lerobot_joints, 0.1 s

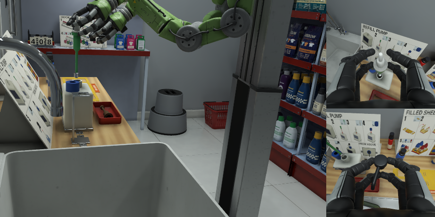R joints -5 -40 75 84 164 82 -122, 569 -127 306, 74 18 -64, 24 -97 0, 23, tips 19 -19 146, 18 20 146, -18 5 141, -18 -5 141. L joints -29 1 53 72 101 108 -81, 635 94 367, 71 41 -57, 50 -87 0, 25, tips 18 20 147, 18 -20 146, -18 -23 147, -18 23 147. Torso joints 834. Base. Camera 538 1360 490, -18 -94 -31, -98 16 8
{"right_j1.pos": -4.8, "right_j2.pos": -40.3, "right_j3.pos": 74.8, "right_j4.pos": 84.2, "right_j5.pos": 163.9, "right_j6.pos": 82.0, "right_j7.pos": -122.0, "right_grip.pos": 18, "right_thumb_x.pos": 18.6, "right_thumb_y.pos": -19.0, "right_thumb_z.pos": 146.4, "right_index_x.pos": 18.4, "right_index_y.pos": 20.1, "right_index_z.pos": 145.7, "right_middle_x.pos": -18.4, "right_middle_y.pos": 4.7, "right_middle_z.pos": 140.8, "right_ring_x.pos": -18.4, "right_ring_y.pos": -4.6, "right_ring_z.pos": 140.8, "left_j1.pos": -28.8, "left_j2.pos": 0.6, "left_j3.pos": 52.9, "left_j4.pos": 72.4, "left_j5.pos": 100.6, "left_j6.pos": 108.4, "left_j7.pos": -80.9, "left_grip.pos": 20, "left_thumb_x.pos": 18.3, "left_thumb_y.pos": 20.3, "left_thumb_z.pos": 146.5, "left_index_x.pos": 18.4, "left_index_y.pos": -20.3, "left_index_z.pos": 146.2, "left_middle_x.pos": -18.4, "left_middle_y.pos": -22.6, "left_middle_z.pos": 146.9, "left_ring_x.pos": -18.4, "left_ring_y.pos": 22.7, "left_ring_z.pos": 147.0, "t1.pos": 834.0, "forward.pos": 0.0, "left.pos": 0.0, "turn_left.pos": 0.0}

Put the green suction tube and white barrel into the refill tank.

{"right_j1.pos": -4.9, "right_j2.pos": -40.4, "right_j3.pos": 74.9, "right_j4.pos": 84.3, "right_j5.pos": 163.9, "right_j6.pos": 82.0, "right_j7.pos": -122.0, "right_grip.pos": 7, "right_thumb_x.pos": 19.2, "right_thumb_y.pos": 18.0, "right_thumb_z.pos": 124.4, "right_index_x.pos": 16.4, "right_index_y.pos": -27.9, "right_index_z.pos": 114.7, "right_middle_x.pos": -18.4, "right_middle_y.pos": -25.8, "right_middle_z.pos": 119.4, "right_ring_x.pos": -18.4, "right_ring_y.pos": 25.9, "right_ring_z.pos": 119.4, "left_j1.pos": -28.9, "left_j2.pos": -0.2, "left_j3.pos": 52.3, "left_j4.pos": 73.0, "left_j5.pos": 100.9, "left_j6.pos": 107.7, "left_j7.pos": -79.8, "left_grip.pos": 20, "left_thumb_x.pos": 18.3, "left_thumb_y.pos": 20.5, "left_thumb_z.pos": 146.6, "left_index_x.pos": 18.4, "left_index_y.pos": -20.6, "left_index_z.pos": 146.3, "left_middle_x.pos": -18.4, "left_middle_y.pos": -4.1, "left_middle_z.pos": 140.9, "left_ring_x.pos": -18.4, "left_ring_y.pos": 3.3, "left_ring_z.pos": 140.5, "t1.pos": 833.9, "forward.pos": 0.0, "left.pos": -0.1, "turn_left.pos": 0.0}
